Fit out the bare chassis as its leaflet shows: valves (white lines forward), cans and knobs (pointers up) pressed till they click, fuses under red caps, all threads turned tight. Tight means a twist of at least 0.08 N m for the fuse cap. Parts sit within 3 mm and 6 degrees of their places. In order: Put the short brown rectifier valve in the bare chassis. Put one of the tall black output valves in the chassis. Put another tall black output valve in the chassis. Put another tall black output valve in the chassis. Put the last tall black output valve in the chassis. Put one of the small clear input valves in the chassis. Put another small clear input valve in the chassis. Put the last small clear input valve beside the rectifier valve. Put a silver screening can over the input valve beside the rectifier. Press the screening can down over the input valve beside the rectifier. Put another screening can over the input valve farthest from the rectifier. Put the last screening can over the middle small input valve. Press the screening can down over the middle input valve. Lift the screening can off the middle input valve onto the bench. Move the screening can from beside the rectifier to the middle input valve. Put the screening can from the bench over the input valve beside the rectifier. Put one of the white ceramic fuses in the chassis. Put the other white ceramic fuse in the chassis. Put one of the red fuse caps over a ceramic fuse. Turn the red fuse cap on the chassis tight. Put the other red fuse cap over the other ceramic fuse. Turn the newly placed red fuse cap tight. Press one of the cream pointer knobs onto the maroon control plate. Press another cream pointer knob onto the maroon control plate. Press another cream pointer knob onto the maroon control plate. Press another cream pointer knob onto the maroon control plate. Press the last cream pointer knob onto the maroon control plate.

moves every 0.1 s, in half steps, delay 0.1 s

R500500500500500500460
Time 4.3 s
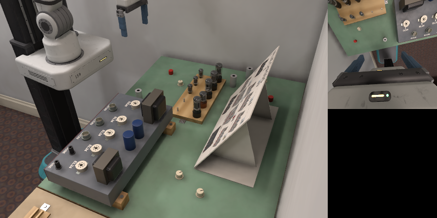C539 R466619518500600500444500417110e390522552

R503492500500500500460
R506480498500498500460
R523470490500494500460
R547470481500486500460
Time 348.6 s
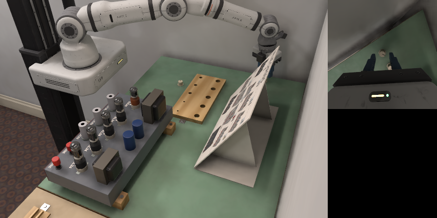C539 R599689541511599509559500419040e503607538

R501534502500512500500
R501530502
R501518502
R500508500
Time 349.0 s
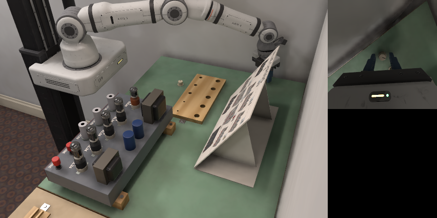C539 R600695541512599508554500416040e504611539

hold
hold
R498500501500502500460
hold
hold
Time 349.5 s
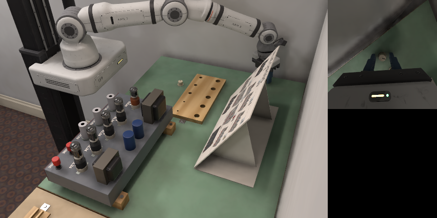C539 R600695541512599508554500416036e504611539

hold
hold
hold
hold
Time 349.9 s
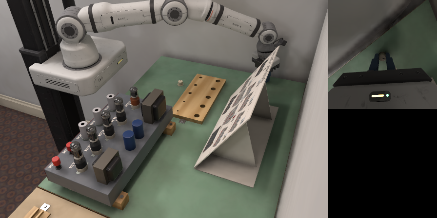C539 R599695541512599508554500416019e504611539

hold
R496486498
R487472494500504500500
R465452484502514503500
R440442475504522507500
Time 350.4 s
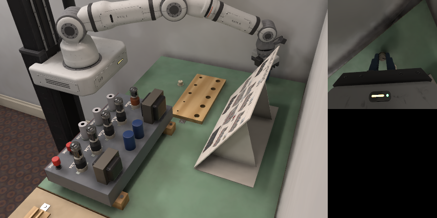C539 R596690540511599508550501413019e502601538

R422438468505526509500
R411442465506530510500
R405448464508532509500
R402456462509534511500
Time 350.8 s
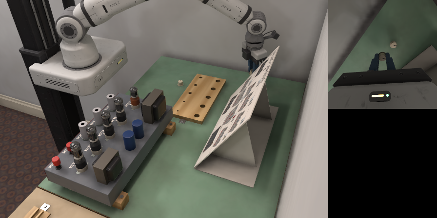C539 R579678533508599511530508405019e493576533

R399462458509536511500
R401466457510538513500
R400466456512540512500
R402468455513542511500
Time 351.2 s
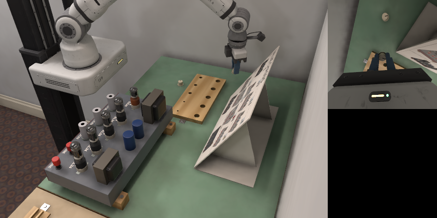C539 R558671524504599516503516401019e481559528

R402468455513544511500
R403468456516544511500
R403464456516546511500
R403462456518546510500
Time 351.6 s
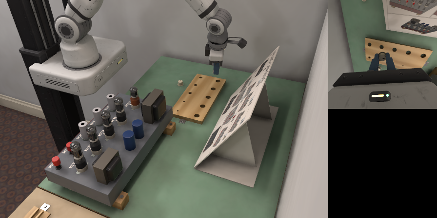C539 R537664515504596526470526408019e468547521

R405460460518546510500
R406460461518546510500
R404460462520548509500
R404460465519548507500
